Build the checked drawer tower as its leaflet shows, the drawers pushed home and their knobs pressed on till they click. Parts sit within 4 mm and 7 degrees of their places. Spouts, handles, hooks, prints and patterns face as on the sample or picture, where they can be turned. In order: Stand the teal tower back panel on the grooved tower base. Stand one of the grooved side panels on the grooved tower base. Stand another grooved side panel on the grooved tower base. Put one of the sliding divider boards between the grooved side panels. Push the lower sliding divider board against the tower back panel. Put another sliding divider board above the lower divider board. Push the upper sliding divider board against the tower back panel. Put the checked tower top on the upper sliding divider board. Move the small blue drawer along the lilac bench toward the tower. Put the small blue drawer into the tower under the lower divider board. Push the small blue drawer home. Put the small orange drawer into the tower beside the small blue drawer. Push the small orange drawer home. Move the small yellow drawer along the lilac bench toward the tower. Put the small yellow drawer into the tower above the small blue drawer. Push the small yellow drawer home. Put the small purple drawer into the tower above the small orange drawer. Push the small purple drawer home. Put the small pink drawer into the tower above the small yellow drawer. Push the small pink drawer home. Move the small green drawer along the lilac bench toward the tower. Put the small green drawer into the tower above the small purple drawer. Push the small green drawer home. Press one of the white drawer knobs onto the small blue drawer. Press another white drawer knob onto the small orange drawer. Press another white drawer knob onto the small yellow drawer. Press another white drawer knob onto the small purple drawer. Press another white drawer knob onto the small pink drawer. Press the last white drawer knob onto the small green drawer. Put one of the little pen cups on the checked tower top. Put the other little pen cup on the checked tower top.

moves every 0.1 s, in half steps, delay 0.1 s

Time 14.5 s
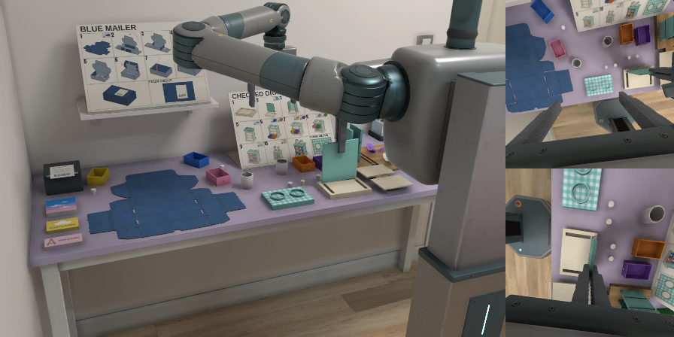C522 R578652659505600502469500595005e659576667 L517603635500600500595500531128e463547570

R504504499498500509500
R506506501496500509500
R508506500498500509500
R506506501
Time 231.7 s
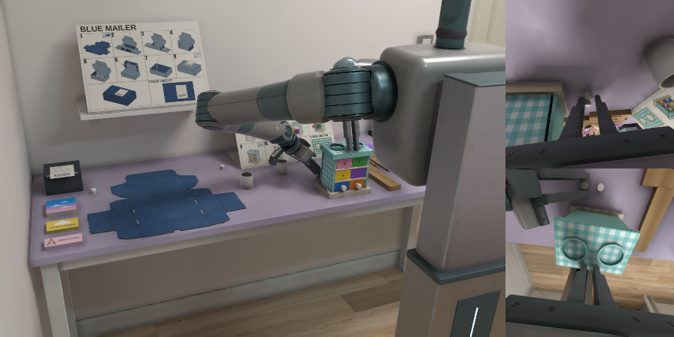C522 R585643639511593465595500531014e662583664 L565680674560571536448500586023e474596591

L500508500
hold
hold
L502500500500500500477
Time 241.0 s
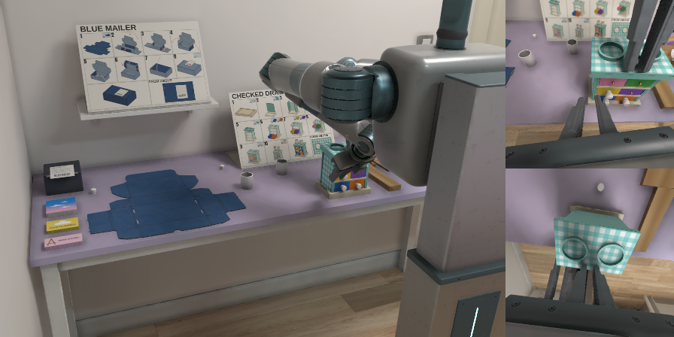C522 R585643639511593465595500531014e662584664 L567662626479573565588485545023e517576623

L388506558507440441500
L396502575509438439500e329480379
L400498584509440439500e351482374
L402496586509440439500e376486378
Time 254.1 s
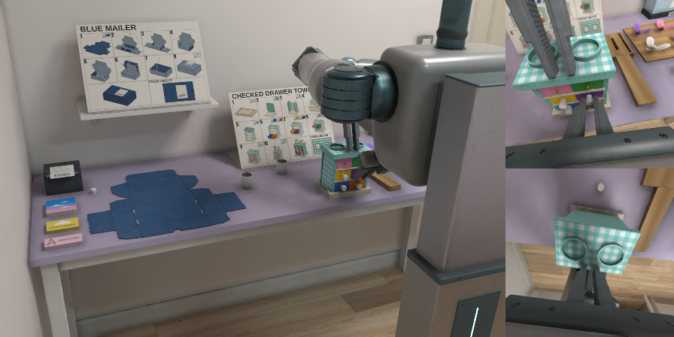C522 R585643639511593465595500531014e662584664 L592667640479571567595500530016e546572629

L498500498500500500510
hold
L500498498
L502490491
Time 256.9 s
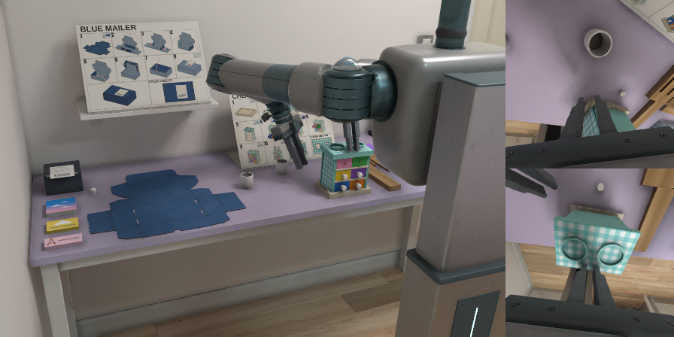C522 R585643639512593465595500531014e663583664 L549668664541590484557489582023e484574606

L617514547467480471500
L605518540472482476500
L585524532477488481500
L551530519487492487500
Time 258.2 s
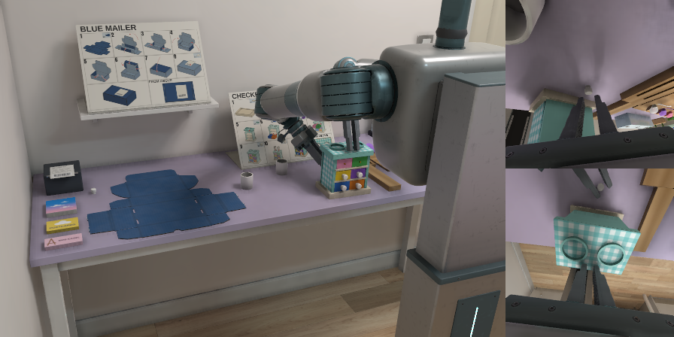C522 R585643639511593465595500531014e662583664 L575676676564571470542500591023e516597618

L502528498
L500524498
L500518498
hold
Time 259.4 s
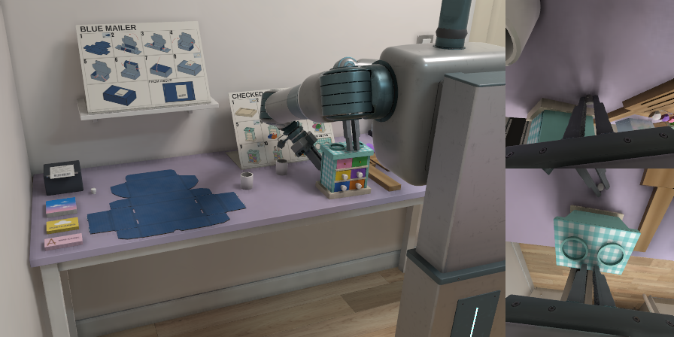C522 R585643639511593465595500531014e662583664 L575682676564571470542500591016e520601618

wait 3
L502500498
hold
hold
L500486498
L498474498
L488462494505502503500e459462501
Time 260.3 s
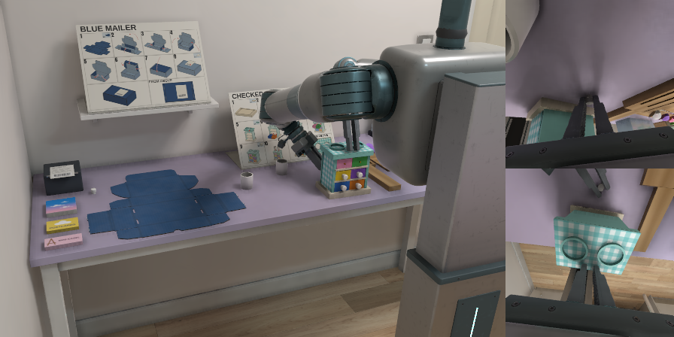C522 R585643639511593465595500531014e662583664 L575681675564571470542500591016e520601618

L477462489508504508500
L453470476516508515500
L433478466523514521500
L415484458530518526500
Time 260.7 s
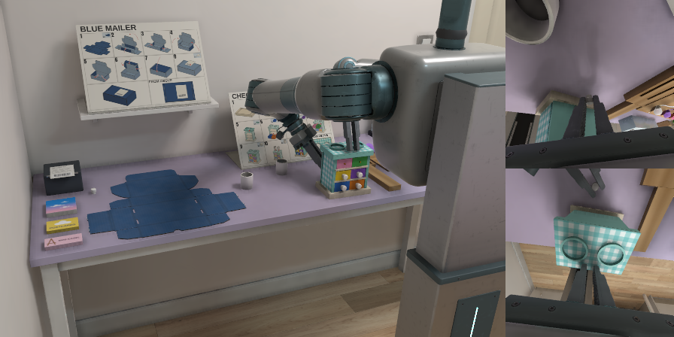C522 R585643639511593465595500531014e662583664 L570675673559577473545497589016e509592617

L412484454533518529500
L416484447534518531500
L425484441534520531500
L441486429534520531500e435408459
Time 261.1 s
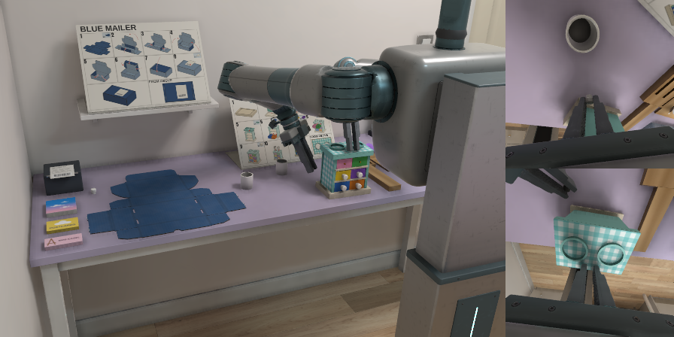C522 R585643639511593465595500531014e663583664 L555673665541590485556488582016e490578609

L455486420534520531500e448404460
L475486405534520531500
L488486394532520532500
L500488383531520530500e488440482
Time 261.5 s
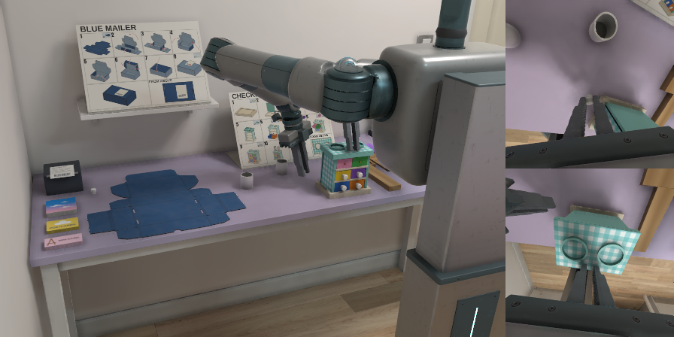C522 R585643639511593465595500531014e663583664 L547670648520598504569483570016e479557601

L506488382531520530500e479490478
L515486392531520530500e475540481
L525482410533518529500e496562501
L538476434536518531500
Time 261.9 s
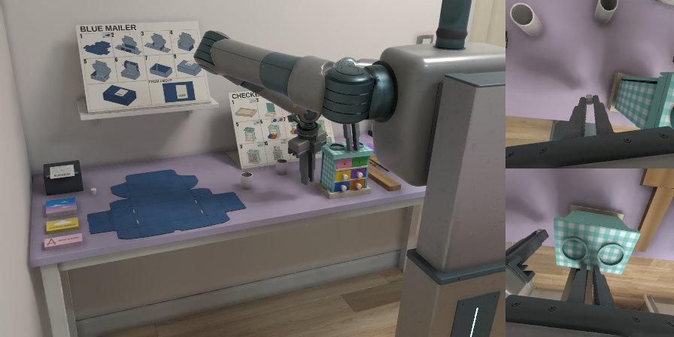C522 R585643639512593465595500531014e663583664 L549668629503598522580484558016e475560598

L553474453536518531500
L567470477536518531500
L579468495536518531500
L590466510536518531500
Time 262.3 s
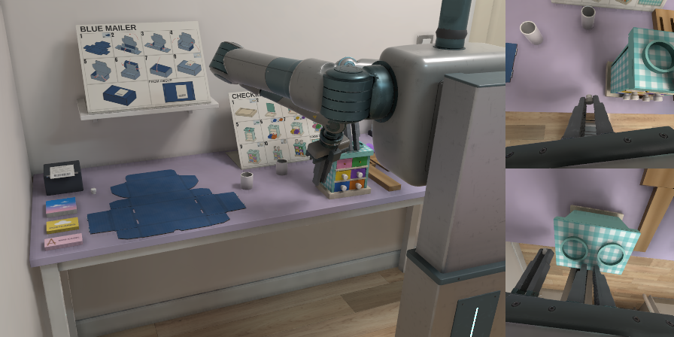C522 R585643639511593465595500531014e662583664 L559663623490590543588488546016e492567612

L597464521536518531500e689520595
L596464527533518529500e692502578
L588466527530516526500e675492557
L565476524523512519500
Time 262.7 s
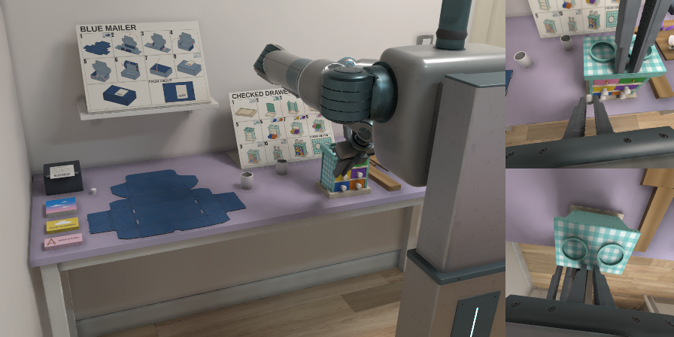C522 R585643639511593465595500531014e662584664 L574657626481578560593495535016e517569624

L540490524515508513500
L514502526
L500504527503502503500
L494504520
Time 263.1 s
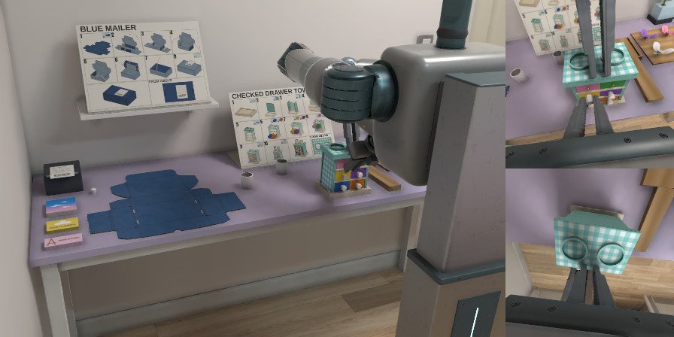C522 R585643639511593465595500531014e662583664 L581656631478571567595500531016e534568628

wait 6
L498500500
hold
hold
L498500500
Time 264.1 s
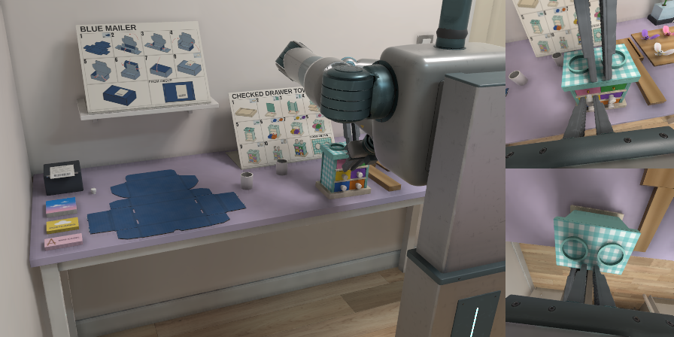C522 R585643639511593465595500531014e662583664 L580656632478571567595500530016e533568628

hold
L497500503
L497500505
L496500509
L494500512
R506530492 L493500516
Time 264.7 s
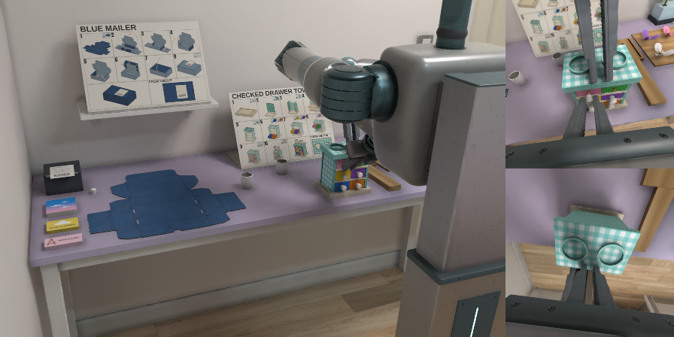C522 R585643639511593465595500531014e662583664 L580656633478571567595500530016e532567628

R506532488 L492502520
R507532486 L493502522
R508532482 L491504523
L491504523
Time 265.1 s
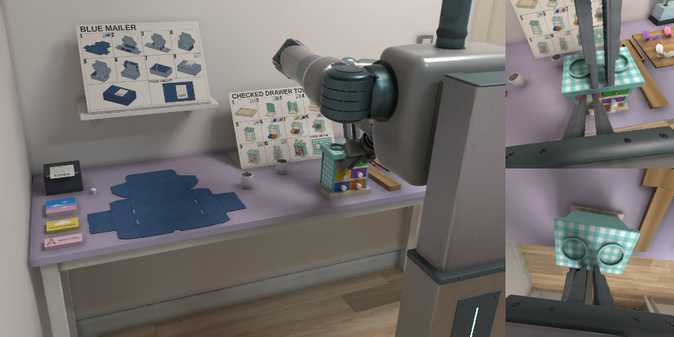C522 R585643639511593465595500531014e662583664 L579656635479571567595500530016e531566627

hold
hold
hold
R509532484 L493502516
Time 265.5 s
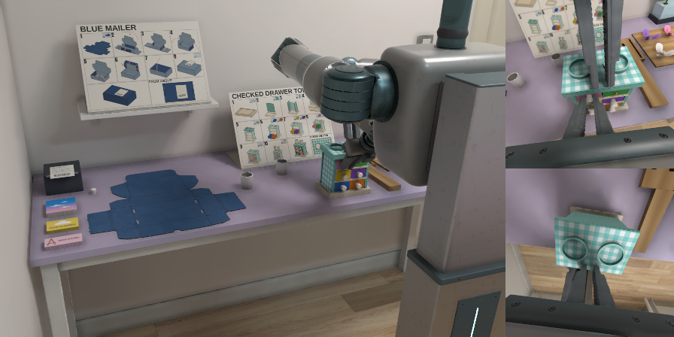C522 R585643639510594467595500531014e663583664 L579656635479572566595500530016e530565627

R508530488 L495502507
R506530490 L500500498
R505530493 L502498491
R505530495 L503498487
L504498483
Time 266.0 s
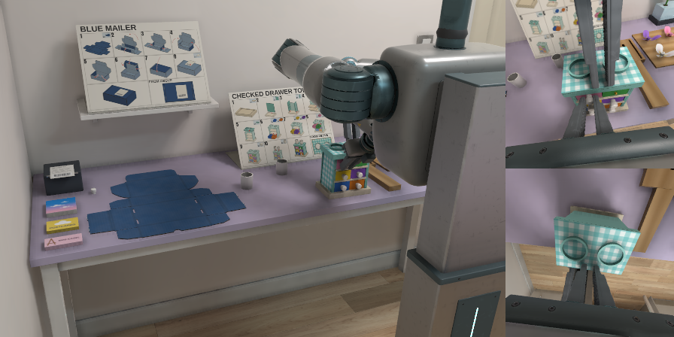C522 R585643639511593466595500531014e663583664 L579656635479571567595500530016e531566627

L503500487
hold
hold
hold
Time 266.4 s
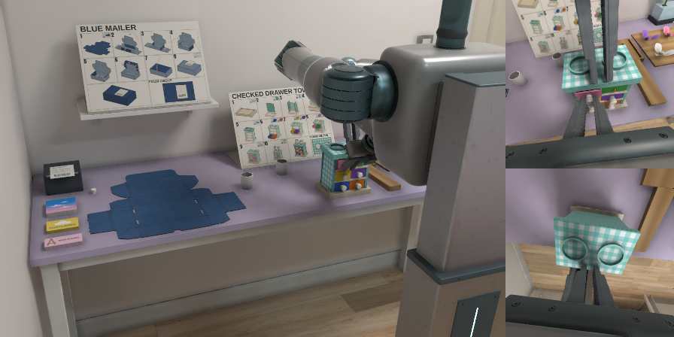C522 R585643639511593465595500531014e662583664 L580656633478571567595500530016e532567628

L497500505
L496500511
L493498516
L493498516
hold
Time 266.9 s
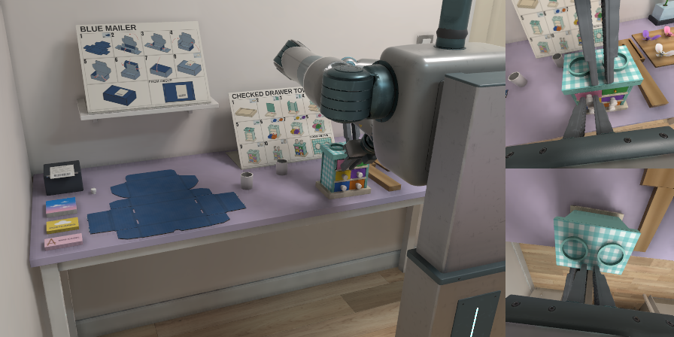C522 R585643639511593465595500531014e662583664 L579656635478571567595500530016e531566627

L497500505
L498500502
L500500500500500500510
hold
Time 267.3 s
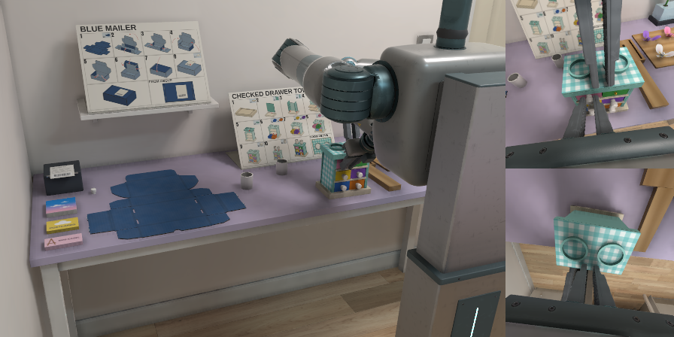C522 R585643639511593465595500531014e662583664 L579656635479571567595500530016e531566627

hold
hold
L501500496
L502492489
L504482481
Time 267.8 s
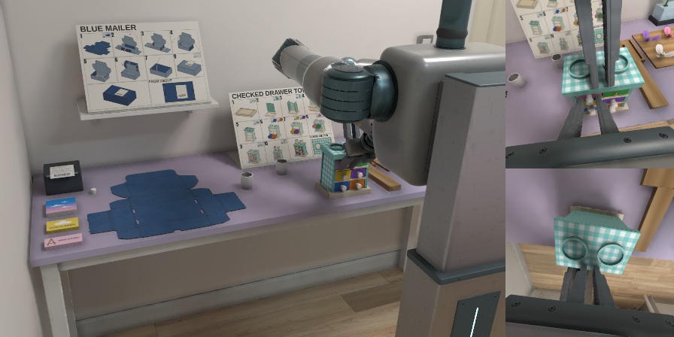C522 R585643639511593465595500531014e662583664 L579656635479571567595500530026e531566627

L505468468
L501464459496498501500
L474478459488496501500
L444498461477494499497
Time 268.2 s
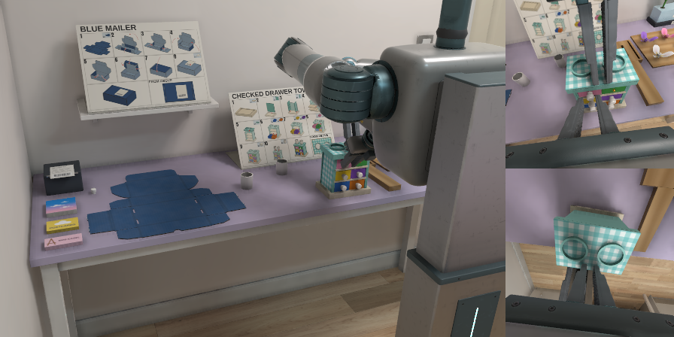C522 R585643639511593465595500531014e662583664 L580652631479571567595500530026e532565628

L411514459467492497500
L389522453460490497500
L378524450456488498500
L376524448456488496500
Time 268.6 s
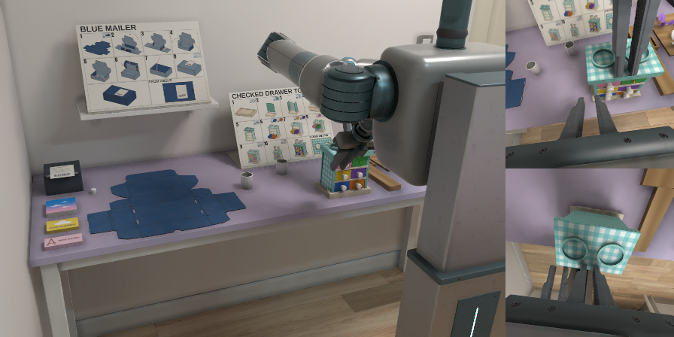C522 R585643639511593465595500531014e662583664 L564653622476583550594506535023e509559621

L374524451458484495500
L373524455461482492500e351464396
L371522464467476491500e359468386
L371520474475472487500e355494365
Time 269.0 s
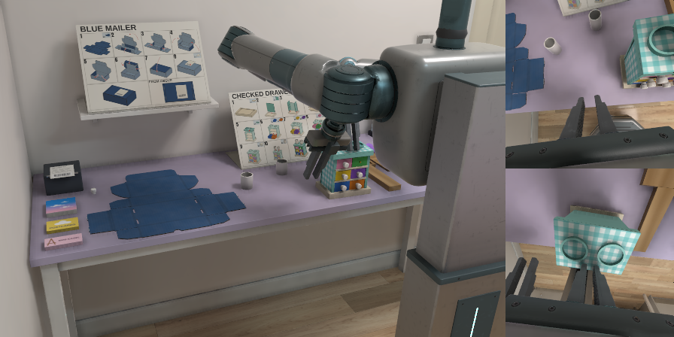C522 R585643639511593465595500531014e662584664 L542657614476594525590512541023e482553603

L371520484484464485500e355526346
L372520494494460483500e363552330
L372518504504454481500e385548327
L372518515512448481500e410538336
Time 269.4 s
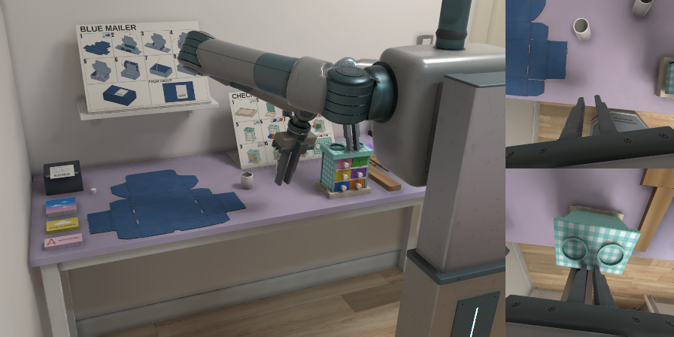C522 R585643639511593465595500531014e663584664 L522660611481597513582509556023e463556583

L372516525520442479500e430524344
L372516533526436480500
L373514539530434479500
L374514541532432478500
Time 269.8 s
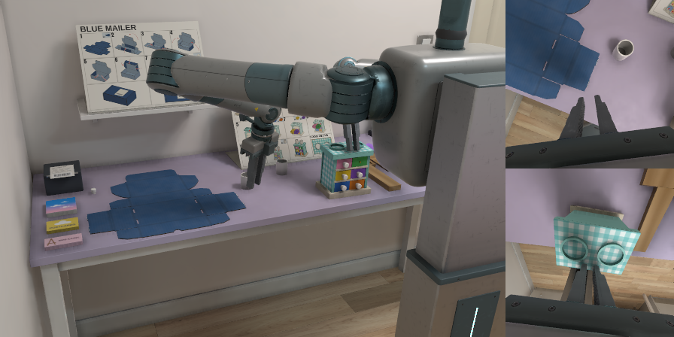C522 R585643639511593465595500531014e663584664 L497664616489598518555490583023e447563548

L374512543534432478500
L372512541534432478500
L372510543534432480500e492516428
L370510544534432480500
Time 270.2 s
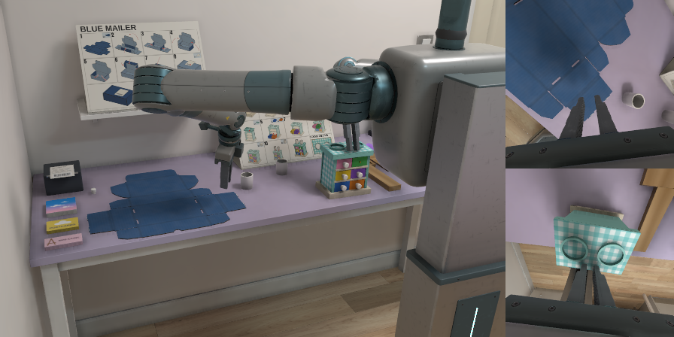C522 R585643639511593465595500531014e663584664 L477666622492595532520470593023e444567534

L372512543534434478500
L370512542534434478500
L370510542534432478500
L372510541534432478500
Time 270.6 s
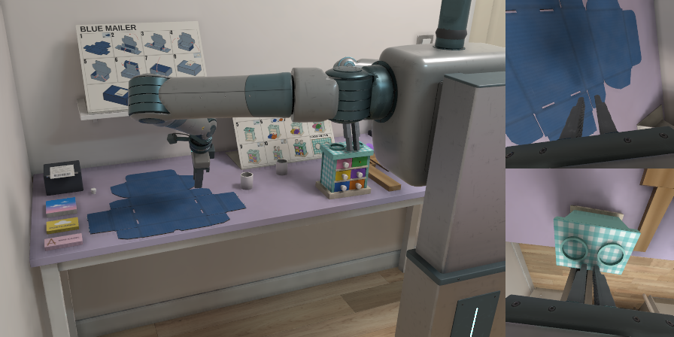C522 R585643639511593465595500531014e663584664 L451669630488587548472451583023e444571524

L370510542534432478500
L370510540534432478500e502522518
L370510540534432478500
L370510540534432478500
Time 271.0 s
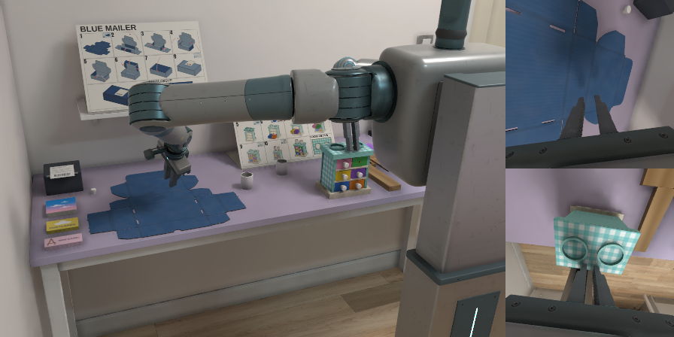C522 R585643639512593465595500531014e663584664 L427671637478579557436444552023e444574526

L371510537534432478500
L372510533534430476500
L376506524533430472500
L379502517532430468500
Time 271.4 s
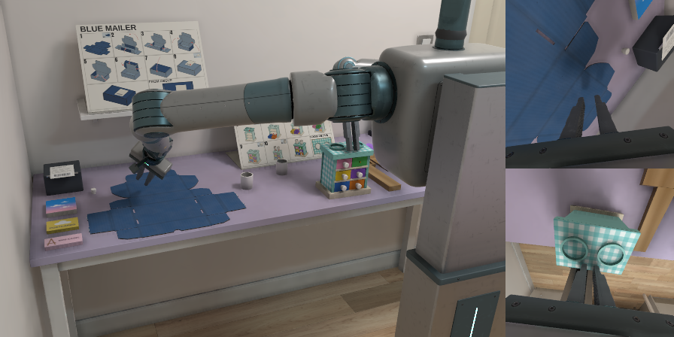C522 R585643639512593465595500531014e663584664 L406672642466572560416447515023e445580530

L383498508533430466500e511528549
L385494501533430464500
L390492496532430462500
L396492493532432460500
